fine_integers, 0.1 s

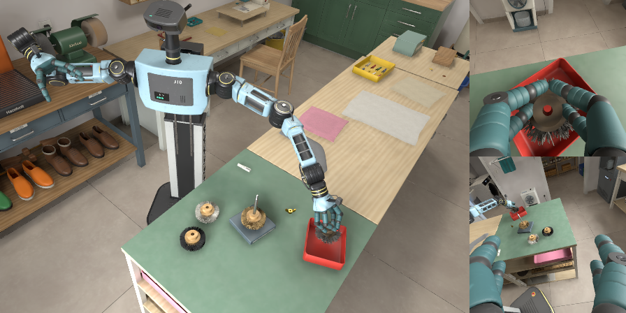R 416 -285 505, 44 78 -44, 78 -58 -25, 112, tips 19 -66 131, 19 66 131, -19 66 131, -19 -66 131. L 552 728 126, 47 48 -74, 71 -70 0, 0, tips 19 9 128, 19 -7 126, -19 -24 132, -19 24 132. Base. Camera 1349 393 1158, -73 -5 -68, -13 99 7
41573,-28541,50469,-20585,-8460,-10859,11170,1857,-6584,13116,1857,6568,13122,-1857,6568,13122,-1857,-6568,13122,55229,72775,12587,-24873,-10442,-9521,0,1857,896,12770,1857,-698,12644,-1857,-2372,13161,-1857,2366,13152,0,0,0

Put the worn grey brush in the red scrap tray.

41553,-28552,50466,-20576,-8462,-10874,11170,1857,-6583,13116,1857,6567,13123,-1857,6567,13122,-1857,-6567,13122,55178,72695,12385,-24874,-10444,-9521,0,1857,455,12579,1857,66,12306,-1857,171,12185,-1857,-72,12182,-5,-2,0
